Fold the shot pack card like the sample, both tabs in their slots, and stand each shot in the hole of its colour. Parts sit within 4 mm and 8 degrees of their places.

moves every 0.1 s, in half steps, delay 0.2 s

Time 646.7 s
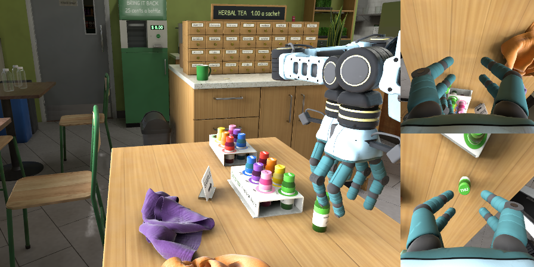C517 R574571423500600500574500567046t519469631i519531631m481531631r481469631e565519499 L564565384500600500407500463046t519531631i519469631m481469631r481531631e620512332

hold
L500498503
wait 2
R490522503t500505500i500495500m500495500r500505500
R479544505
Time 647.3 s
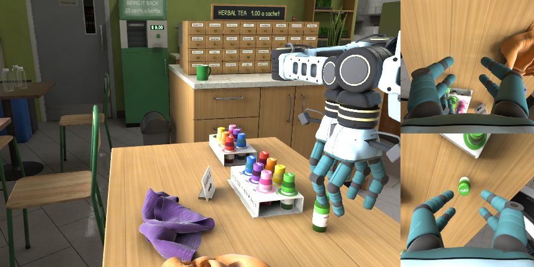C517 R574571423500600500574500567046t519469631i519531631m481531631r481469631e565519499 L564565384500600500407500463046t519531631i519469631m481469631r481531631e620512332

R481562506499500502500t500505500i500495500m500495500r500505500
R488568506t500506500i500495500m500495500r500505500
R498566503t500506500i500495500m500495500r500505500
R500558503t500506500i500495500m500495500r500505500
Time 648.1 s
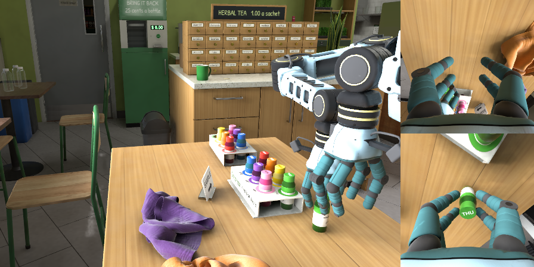C517 R570589424500600500574500567025t519481631i519522631m481522631r481478631e566526500 L564565384500600500407500463046t519531631i519469631m481469631r481531631e620512332

Rt500506500i500495500m500495500r500505500
Rt500506500i500495500m500495500r500505500
Rt500500499i500495500m500501500r500505500
Rt500499499i500501500m500501500r500505500
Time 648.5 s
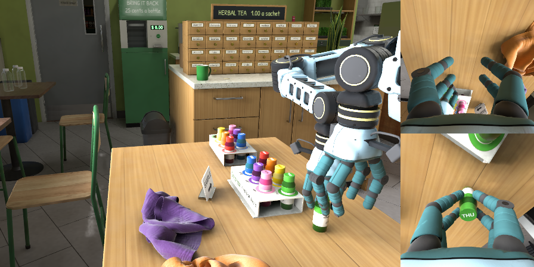C517 R570589424500600500574500567012t519488632i519516631m481516631r481484631e566527500 L564565384500600500407500463046t519531631i519469631m481469631r481531631e620512332

Rt500503499i500498499m500497499r500502499
Rt500508498i500494497m500491497r500505497
Rt500510497i500487495m500486495r500511495
Rt500507497i500489496m500489496r500510496
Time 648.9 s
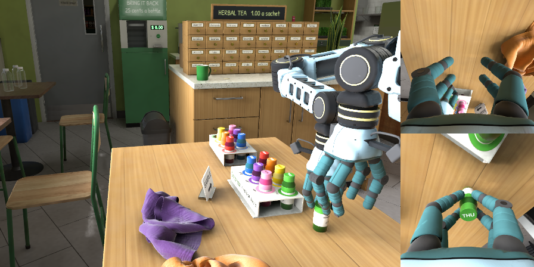C517 R570589424500600500574500567010t519490631i519515631m481516631r481487631e566527500 L564565384500600500407500463046t519531631i519469631m481469631r481531631e620512332

Rm500491497r500508497
hold
Ri500492497r500507497
hold
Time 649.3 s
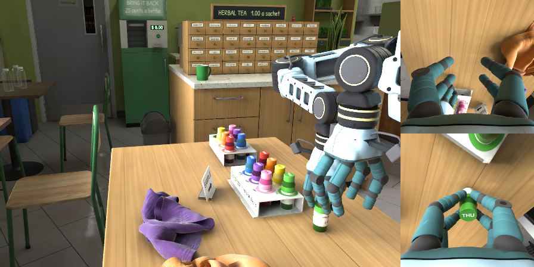C517 R570589424500600500574500567005t519492630i519513630m481514631r481489630e566527500 L564565384500600500407500463046t519531631i519469631m481469631r481531631e620512332

hold
R500472503
R500442503
R502404501
R499382504
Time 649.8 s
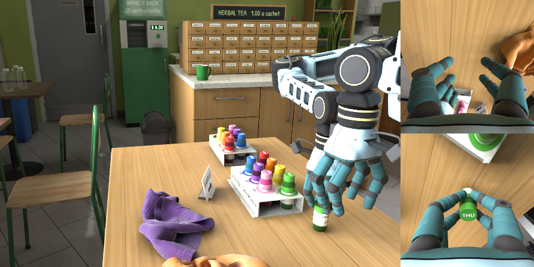C517 R570588424500600500574500567005t519492630i519513630m481514631r481489630e566526500 L564565384500600500407500463046t519531631i519469631m481469631r481531631e620512332

R493378522t499507497i500490496m500489496r500509496
R483390550t499508497i500488495m500488495r500510496
R471426583m500487495
R461462610r500510496
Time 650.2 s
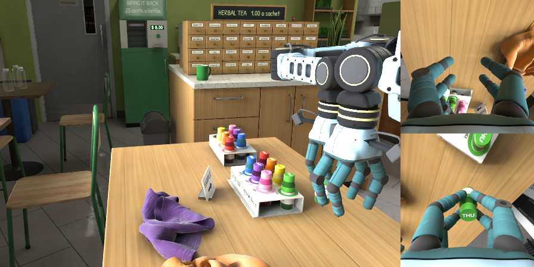C517 R569567426499600499574501567005t519492630i519513630m481513631r481490630e564516504 L564565384500600500407500463046t519531631i519469631m481469631r481531631e620512332

R455488626e515492618
R453496632
R453498632503500500500
R454500633
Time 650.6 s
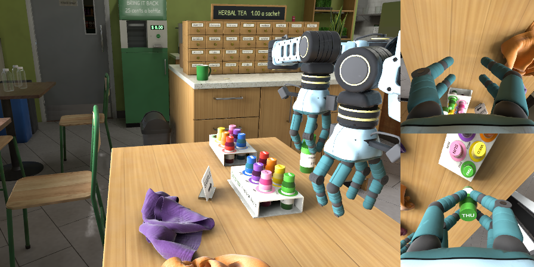C517 R563560442499600499574501567004t519492630i519513630m481513631r481490630e566514518 L564565384500600500407500463046t519531631i519469631m481469631r481531631e620512332

R453500632
R453500632
R453500632
R454498633
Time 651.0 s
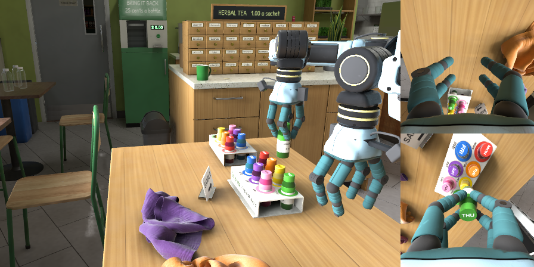C517 R555559465500600499574501567004t519492630i519513630m481513631r481490630e573514539 L564565384500600500407500463046t519531631i519469631m481469631r481531631e620512332

R454498630
R454498630
R454500630
R453500632
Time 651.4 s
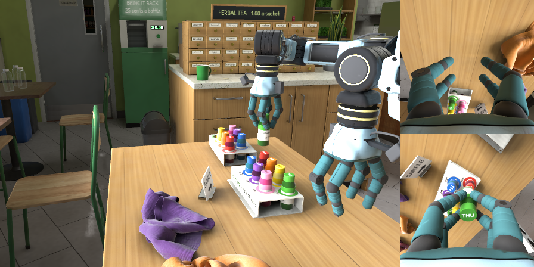C517 R546559489500600499574501567004t519492630i519513630m481513631r481490630e585514554 L564565384500600500407500463046t519531631i519469631m481469631r481531631e620512332

R453500632
R453498632
R455500631502502501500
R455500631
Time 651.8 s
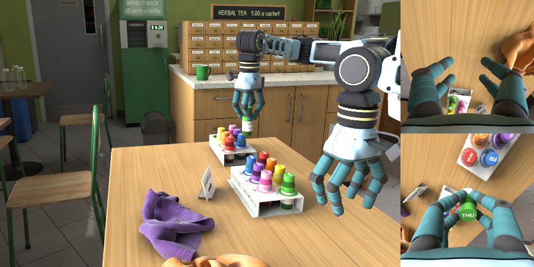C517 R536559515500600499574500567004t519492630i519513630m481513631r481490630e596514563 L564565384500600500407500463046t519531631i519469631m481469631r481531631e620512332

R454500630
R454500630
R453506627
R456512624
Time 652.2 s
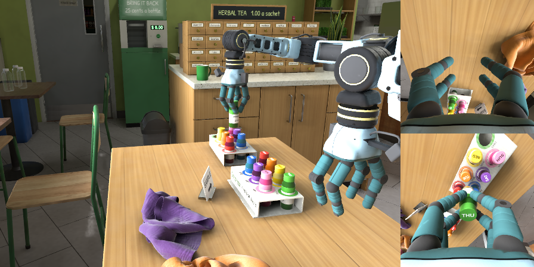C517 R528559538500600499575500566004t519492630i519513630m481513631r481490630e599514565 L564565384500600500407500463046t519531631i519469631m481469631r481531631e620512332

R463514604e478498489
R473514580e478498489
R487510548504500501500e486498492
Re491500496
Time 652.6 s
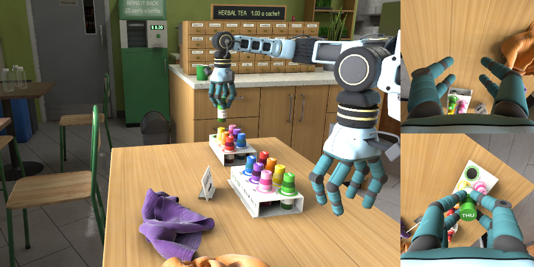C517 R521561557500600499575501566004t519492630i519513630m481513631r481490630e597514564 L564565384500600500407500463046t519531631i519469631m481469631r481531631e620512332

hold
hold
hold
hold
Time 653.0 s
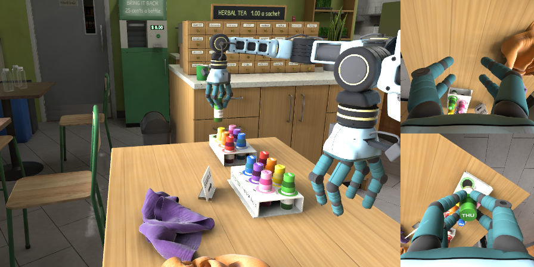C517 R519563563500600500575500566004t519492630i519513630m481513631r481490630e596514563 L564565384500600500407500463046t519531631i519469631m481469631r481531631e620512332

hold
R501496496
hold
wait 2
R500524497502500491500
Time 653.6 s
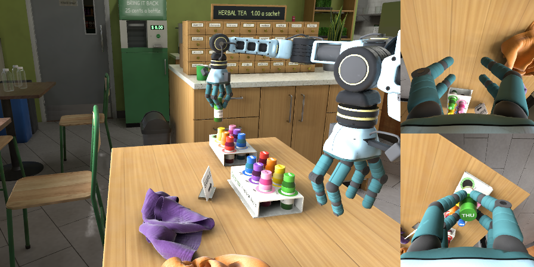C517 R519563563500600501575500566004t519492630i519513630m481513631r481490630e595514563 L564565384500600500407500463046t519531631i519469631m481469631r481531631e620512332

R496550495503500482500
R492570494503502475500
R491570496503502475500
R494554495505500484500
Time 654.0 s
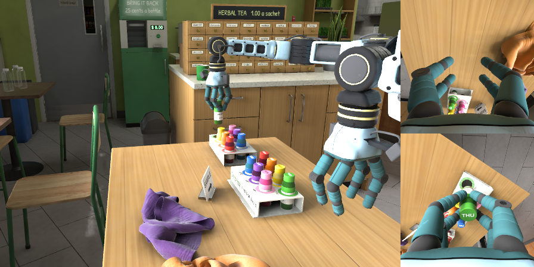C517 R518567563505600501575496566004t519492630i519513630m481513631r481490630e592515561 L564565384500600500407500463046t519531631i519469631m481469631r481531631e620512332

R498532496503500492500
R497514498
R497504498t499506497i500490496m500490496r500508496
R495502496500500503500t499505498i500492497m500492497r500506497
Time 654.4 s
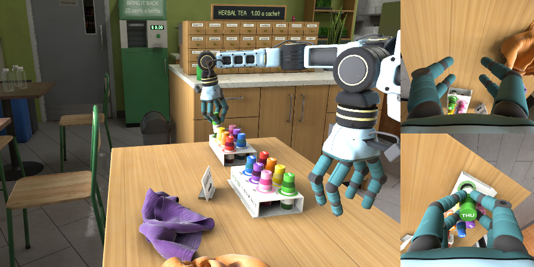C517 R517578562517598503574485566004t519492630i519512630m481513631r481490630e584518553 L564565384500600500407500463046t519531631i519469631m481469631r481531631e620512332

R498504496501500506500
R506508499498500513500
R515514503496500519500
R519524504495500524500
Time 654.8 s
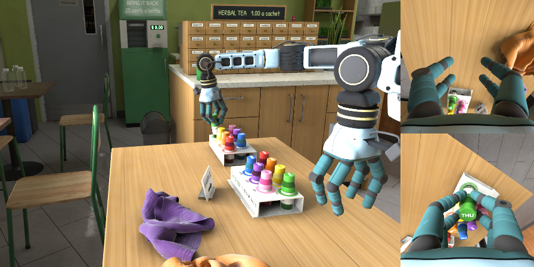C517 R516579562515599503574487565005t519492631i519513630m481513631r481489630e585519554 L564565384500600500407500463046t519531631i519469631m481469631r481531631e620512332

R519532501496500522500
R516536499497500515500
R511532498497500508500t499507497i500491496m500491496r500508497
R506524499t499506497i500491497m500491497
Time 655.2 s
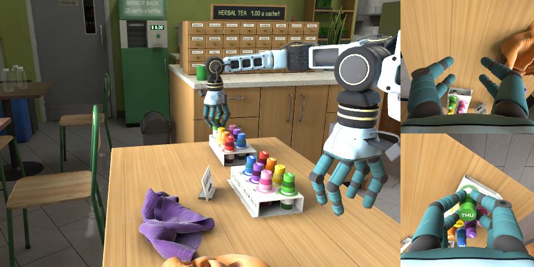C517 R518584563502600501575498566005t519492631i519513630m481513631r481489630e594519561 L564565384500600500407500463046t519531631i519469631m481469631r481531631e620512332

R503514500499500502500t499506498i500492497m500492497r500507498
hold
R504500498
hold
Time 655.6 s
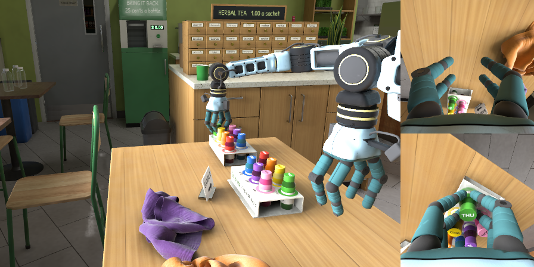C517 R519588563500600500575500566005t519492631i519513630m481513631r481489630e595520562 L564565384500600500407500463046t519531631i519469631m481469631r481531631e620512332

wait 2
Rt500503499i500496499m500496499r500503499
Rt500499500i500501500m500499500r500499500
Rt500498500i500502500m500502500r500498500
Rt500496500i500504500m500504500r500496500
Rt499487500i500511500m500511500r500489500
Rt499475499i500523500m500523499r500477500
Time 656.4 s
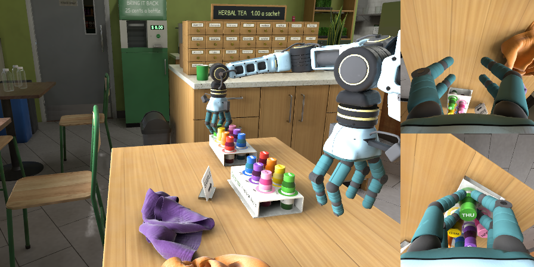C517 R519588563500600500575500566007t520491631i519514631m481514631r481488631e595520562 L564565384500600500407500463046t519531631i519469631m481469631r481531631e620512332

Rt499479499m500519499r500482500
Rt500490500i500508500m500508500r500490500
Rr500498500
Ri500497500m500497500
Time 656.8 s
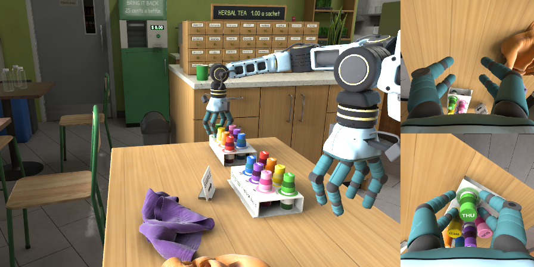C517 R519589563500600500575500566046t519470631i519532631m481532631r481471631e595520562 L564565384500600500407500463046t519531631i519469631m481469631r481531631e620512332

Rt500501500m500498500
hold
R503486500
R503462500
R504430498
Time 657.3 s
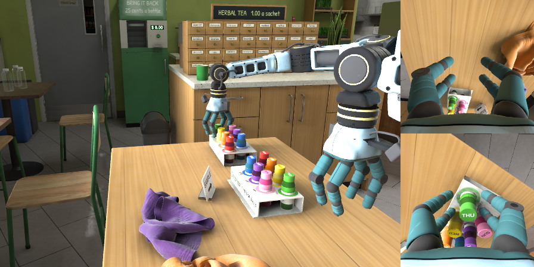C517 R519588563500600500575500566047t519469631i519532631m481531631r481469631e595520562 L564565384500600500407500463046t519531631i519469631m481469631r481531631e620512332

R506400495
R526394482
R558404466
R586428451
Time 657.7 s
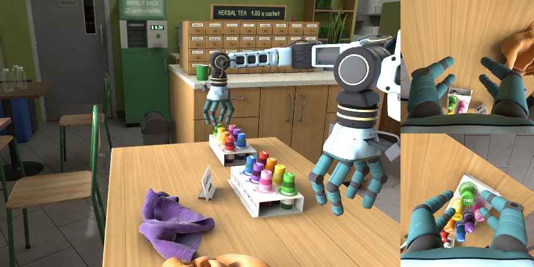C517 R519576562500600500575501566047t519469631i519532631m481531631r481469631e596518563 L564565384500600500407500463046t519531631i519469631m481469631r481531631e620512332

R602448443
R597466442
R580478452
R554488468
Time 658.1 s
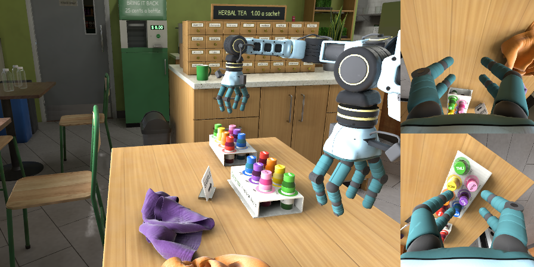C517 R534563554499600500575501566047t519469631i519532631m481531631r481469631e607514569 L564565384500600500407500463046t519531631i519469631m481469631r481531631e620512332

R529494481
hold
hold
R503500500
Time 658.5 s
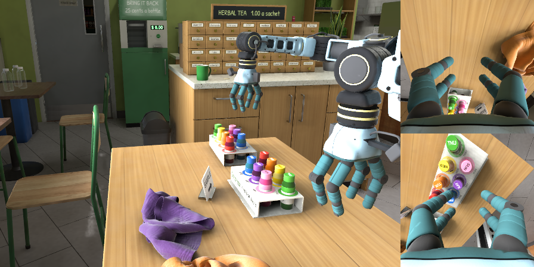C517 R542561549499600500575500566047t519469631i519532631m481531631r481469631e615512572 L564565384500600500407500463046t519531631i519469631m481469631r481531631e620512332

hold
hold
hold
hold
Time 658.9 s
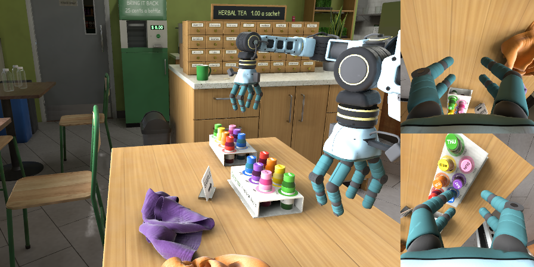C517 R542561549500600500575500566047t519469631i519532631m481531631r481469631e615512572 L564565384500600500407500463046t519531631i519469631m481469631r481531631e620512332

hold
hold
hold
hold
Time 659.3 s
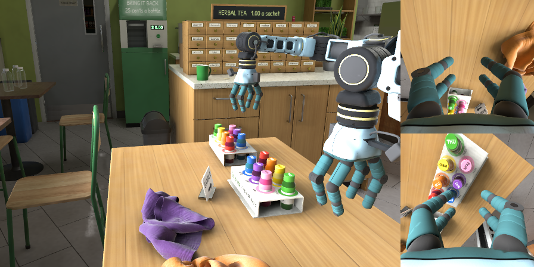C517 R542561549500600500575500566047t519469631i519532631m481531631r481469631e615512572 L564565384500600500407500463046t519531631i519469631m481469631r481531631e620512332

hold
hold
hold
hold
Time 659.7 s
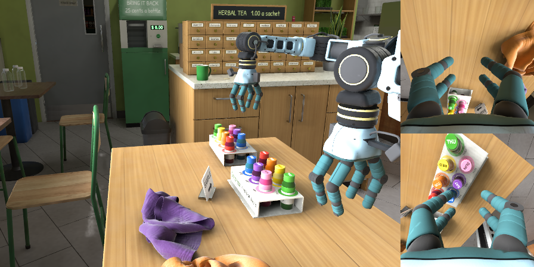C517 R542561549500600500575500566047t519469631i519532631m481531631r481469631e615512572 L564565384500600500407500463046t519531631i519469631m481469631r481531631e620512332

done
